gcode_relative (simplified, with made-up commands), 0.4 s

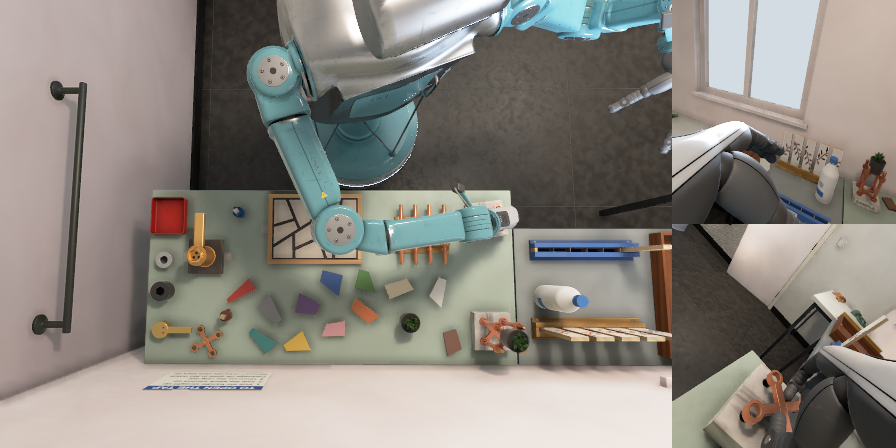R 508 136 41, -1 0 -100, 21 98 0, 8, tips 18 30 107, 18 62 108, 6 45 63. L 440 375 307, 38 -69 -62, -91 -41 -11, 96, tips 15 12 123, 21 -106 124, 4 -106 125. Base. Camera 496 -254 1111, -10 3 -99, 35 94 -1

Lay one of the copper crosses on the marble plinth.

T1 G91 G1 X0.2 Y0.8 Z-10.1 A-0.2 B0.1 C0.0 S0.0
